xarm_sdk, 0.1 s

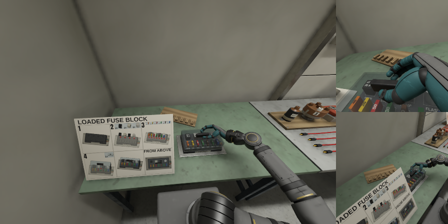R 392 -79 100, 4 88 -47, 100 -4 1, 28, tips 13 19 104, 18 59 105, 4 60 106. Base. Camera 23 150 596, 75 -7 -65, -9 -100 0
arm.set_servo_cartesian([392.5, -78.8, 100.0, 178.3, -61.7, 89.2])
arm.set_gripper_position(297)
arm.move_thumb(12.5, 18.7, 104.3)
arm.move_index(18.2, 59.3, 105.2)
arm.move_middle(4.1, 59.6, 105.5)
base.move(0.0, 0.0, 0.0)

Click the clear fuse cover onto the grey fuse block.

arm.set_servo_cartesian([392.7, -79.0, 102.9, 178.3, -61.7, 89.2])
arm.move_thumb(12.7, 18.1, 104.3)
arm.move_index(17.7, 59.6, 105.2)
arm.move_middle(3.1, 59.5, 105.5)
